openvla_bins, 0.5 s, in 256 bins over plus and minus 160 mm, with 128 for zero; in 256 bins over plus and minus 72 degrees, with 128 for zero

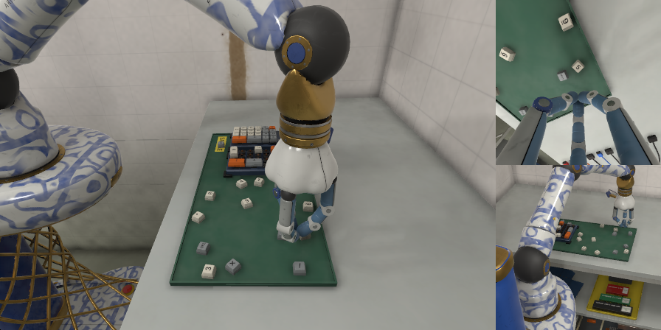R 71 93 426, 3 85 53, 49 45 -75, 3, tips 0 -9 147, 8 4 147, -9 5 147. Base. Camera 372, -3 -84 -54

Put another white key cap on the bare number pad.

131 142 109 129 144 138 57 128 120 128 135 132 128 122 131 128 128 128 128
